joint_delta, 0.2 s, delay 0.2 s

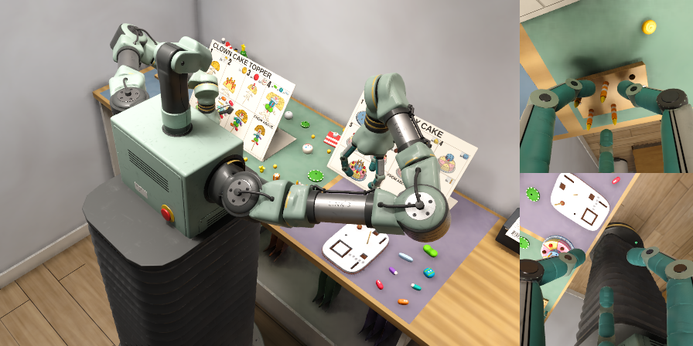R joints 131 67 -98 123 -110 134 7, 331 -328 1172, 0 0 -100, -100 -5 0, 53, tips 0 -35 147, 30 17 147, -30 18 146. L joints 94 60 -126 114 -122 70 -39, 403 340 822, 0 0 -100, 24 -97 0, 58, tips 0 23 147, 20 -11 147, -56 -33 147. Torso joints 385. Base. Camera -528 -752 2018, 54 49 -68, 70 -72 4

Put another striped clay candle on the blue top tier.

R500500500500500500500499t500500500i500500500m500500500 L501505498502499500497501t500500500i500500500m500500500 B500500500
